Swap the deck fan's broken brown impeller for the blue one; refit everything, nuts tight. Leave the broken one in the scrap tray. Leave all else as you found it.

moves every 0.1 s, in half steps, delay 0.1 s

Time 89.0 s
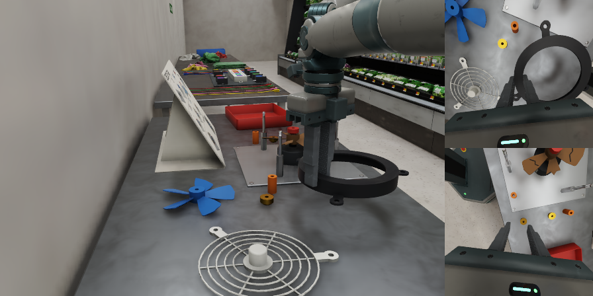C519 R576562536500600500403500525047e637473592 L547579409500600500583500555023e569501327

L505558493e496524497
R502498500 L502534498
L502518500
hold
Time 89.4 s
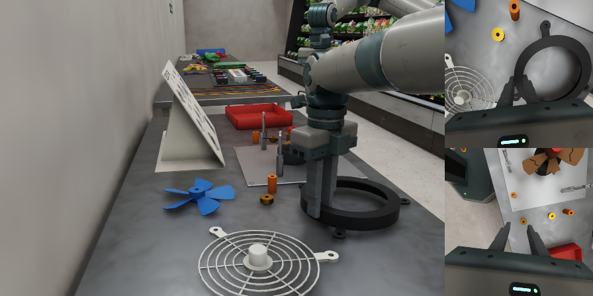C519 R576562536500600500403500525047e637473592 L547589408499600500583500555023e569504327

hold
hold
hold
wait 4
L502500500500500500517
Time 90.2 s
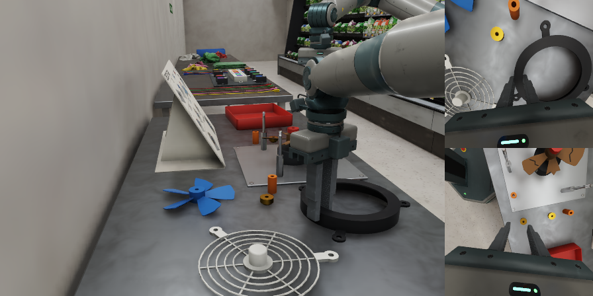C519 R576562536500600500403500525047e637473592 L548590408500600500583500555023e569504327

hold
hold
hold
R497498492 L502486500
R487498476 L504466501
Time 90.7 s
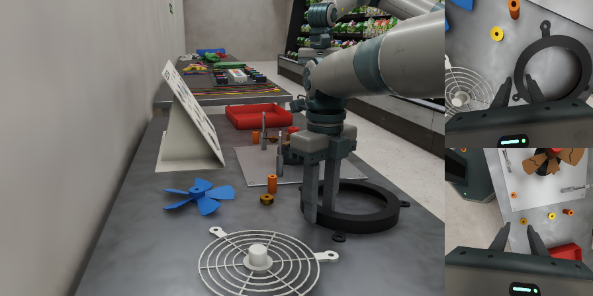C519 R576562536500600500403500525047e637473592 L548590408500600500583500555040e569504327

R471496448500498500500 L494446503
R451492415500496500500 L478436511
R432490386e397478410 L444440525500500500511
R421488368500494500500e387480392 L405454544
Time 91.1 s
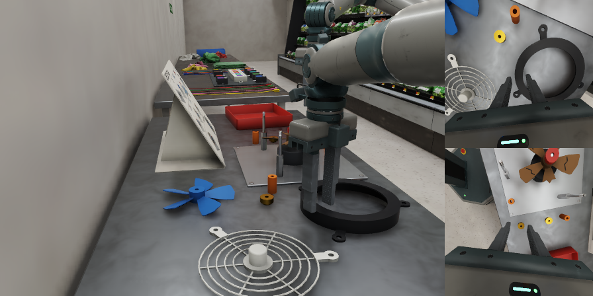C519 R571561527500600500403500524047e626471583 L546582409499600500583500555042e568501328

R416490360e387486382 L373470558500502500500
R416492358500494500500e391496377 L354482567
R423498367e403506382 L347488572
R433510382498496502500e417516396 L345490572500502502500
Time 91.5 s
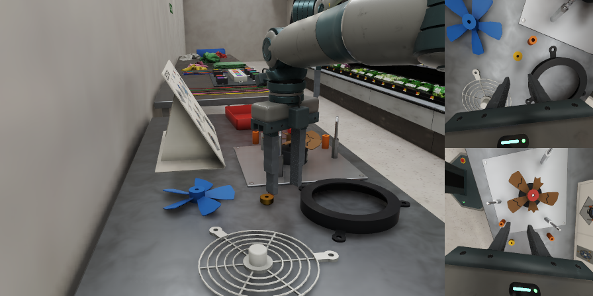C519 R557560504501600501402501521047e608469563 L525577417501600500584499555051e559498343

R451530411498496502500 L345492572
R471548448 L345494574
R487554478 L360506568499502504500e453522637
R497546496 L388522556e464528620
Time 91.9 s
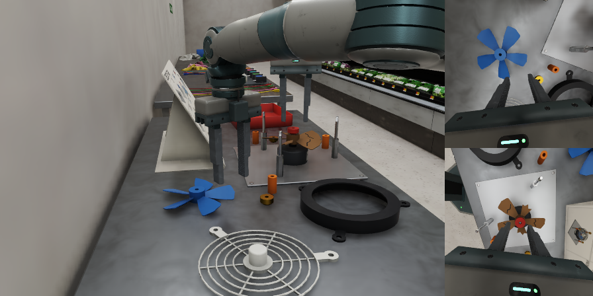C519 R549565490501600501402501519047e599473553 L499576429501600500584499554051e550500364

R502532500 L425534536
L459536519
L483528506
hold
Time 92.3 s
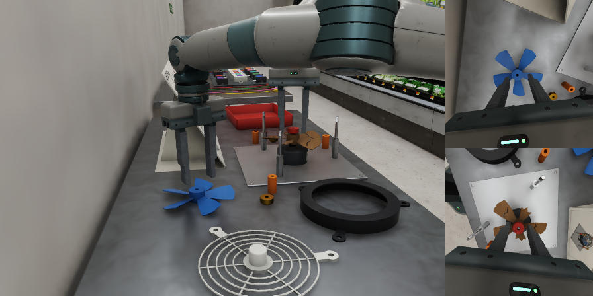C519 R548571490500600500402500519047e598475553 L486581435501600500584499554051e547504375

hold
hold
hold
hold
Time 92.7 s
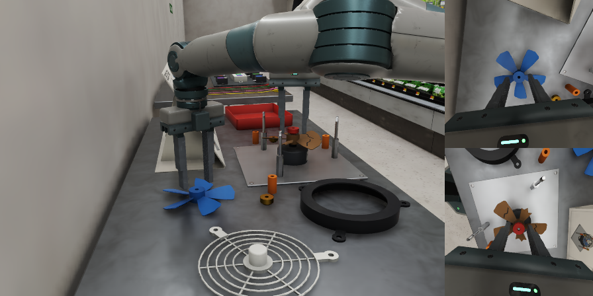C519 R549571490500600500402500519047e598475553 L486583434500600500584500554051e547505375

hold
R502498500500500500460
R502498500500500500460
R502498500500500500461
hold
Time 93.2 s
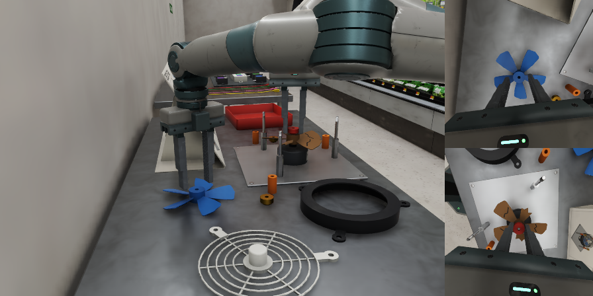C519 R549571490500600500402500519030e598475553 L486583434500600500584500554051e547505375

R502498500500474502500 L502504502
R502498500500426502500 L501512504
R502498500500382500500 L501518504
R502498500500356500500 L501520504
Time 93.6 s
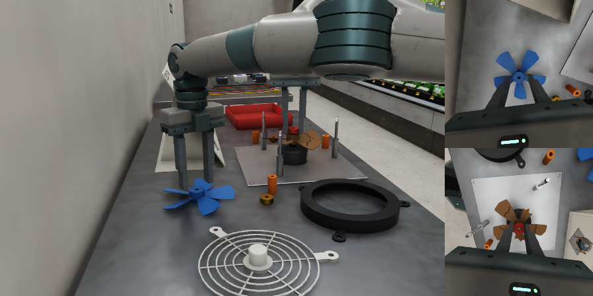C519 R549571490500600500400500497029e598478554 L486584435500600500584500554051e546506375

R502498500500348500500 L502516502
R502498502500348500500e491542519 L502512502
R504498503500348500500 L502508500
R504498503500350500500
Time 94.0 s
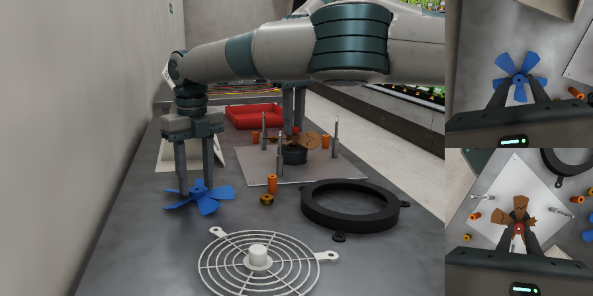C519 R549571489500600500436500423029e596484557 L485587435500600500584500554051e546507375

R504498503500350500500 L504500501500500500460
R504498503500350500500 L504498501500500500460
R504498503500350500500e493536509 L504498501500500500460
R504498503500350500500 L504496501500500500490
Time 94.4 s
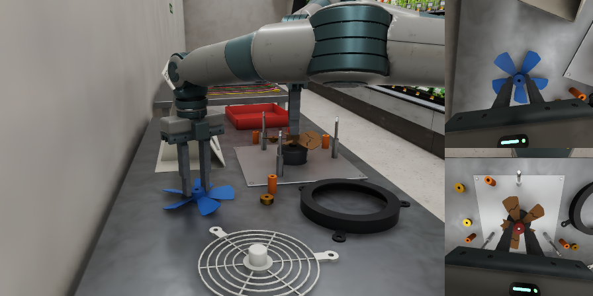C519 R549571489500600500516500401029e595490560 L485588435500600500584500554033e546507375

R504498503500350500500 L504496501500500500490
R501498504500350500500e493530505 L504496503500500500490
R501498504500350500500 L502494502
R501498504500350500500 L502482502
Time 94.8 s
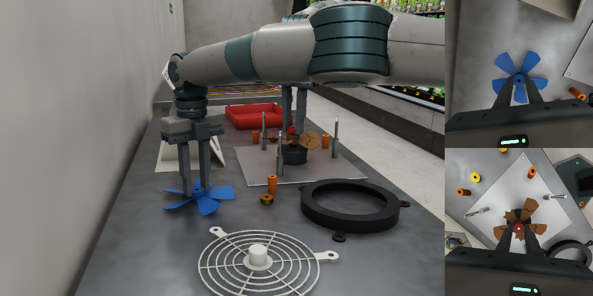C519 R549571489500600500585500447029e595495561 L486588435500600500584500554033e546507375

R501498504502350500500 L504464503
R501498504502352500500 L517438512500496500500
R501498504502352500500e494524499 L533414525500490500500
R501498504500350500500 L553400543500482500500
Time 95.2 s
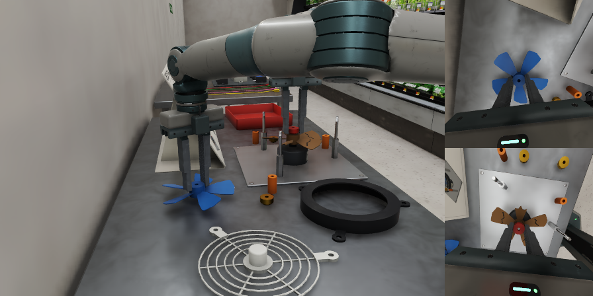C519 R549571489500600500596500528029e594499562 L487582436500600500584500554033e547503375

R499498504500350500500 L569398558498476500500
R499498504502350500500e494518497 L580404565498474500500
R499498504502350500500 L580412565500472500500
R500498502502350500500 L569426556500476500500
